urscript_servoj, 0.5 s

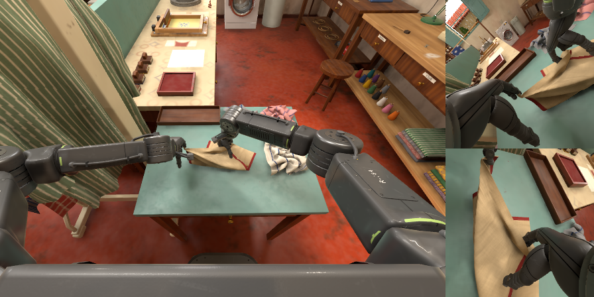R joints 64 13 -87 66 62 -66 27, 540 -15 832, -35 -21 -91, 79 46 -41, 59, tips 13 5 105, 20 76 106, 5 77 106, -8 34 55, -18 33 49. L joints 65 50 -95 117 26 -68 82, 488 157 888, 0 0 -100, -100 1 0, 75, tips 12 5 105, 20 -83 106, 5 -83 105, -8 -34 55, -18 -33 50. Torso joints 780. Base. Head 0 54. Camera 127 1 1439, 58 0 -82, 0 -100 0
servoj([1.1224, 0.2236, -1.5205, 1.1560, 1.0768, -1.1551, 0.4703]) # right
rq_move(67) # right
set_thumb([0.013, 0.005, 0.105]) # right
set_index([0.020, 0.076, 0.106]) # right
set_middle([0.005, 0.077, 0.106]) # right
set_ring([-0.008, 0.034, 0.055]) # right
set_little([-0.018, 0.033, 0.049]) # right
servoj([1.1413, 0.8653, -1.6565, 2.0344, 0.4611, -1.1827, 1.4388]) # left
rq_move(17) # left
set_thumb([0.012, 0.005, 0.105]) # left
set_index([0.020, -0.083, 0.106]) # left
set_middle([0.005, -0.083, 0.105]) # left
set_ring([-0.008, -0.034, 0.055]) # left
set_little([-0.018, -0.033, 0.050]) # left
set_torso([0.780])
set_base([0.000, 0.000, 0.0000])
set_head([0.0003, 0.9504])

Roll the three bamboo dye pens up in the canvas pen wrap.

servoj([1.1210, 0.1926, -1.5164, 1.0964, 1.0838, -1.1441, 0.4417]) # right
rq_move(105) # right
set_thumb([0.013, 0.007, 0.105]) # right
set_index([0.020, 0.067, 0.105]) # right
set_middle([0.005, 0.068, 0.106]) # right
set_ring([-0.009, 0.034, 0.056]) # right
set_little([-0.017, 0.033, 0.050]) # right
set_thumb([0.013, 0.004, 0.105]) # left
set_index([0.020, -0.083, 0.105]) # left
set_base([0.000, 0.000, -0.0002])
set_head([0.0024, 0.9499])
